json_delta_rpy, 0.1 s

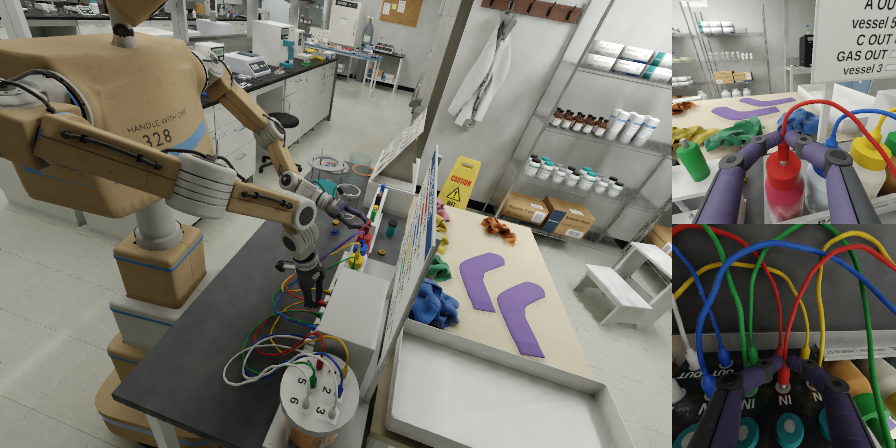R 515 -95 92, 26 11 -96, 10 99 14, 2, tips 0 -9 146, 0 10 147. L 608 198 170, 95 -27 -17, -27 -96 0, 1, tips 0 9 146, 0 -9 147. Base. Camera 563 -672 752, -5 82 -57, 97 17 16

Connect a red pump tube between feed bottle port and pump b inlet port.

{"right": {"position": {"x": 0.7, "y": -0.3, "z": 2.3}, "grip": 0.00}, "left": {"position": {"x": -1.4, "y": 1.5, "z": -0.2}, "grip": 0.00}}
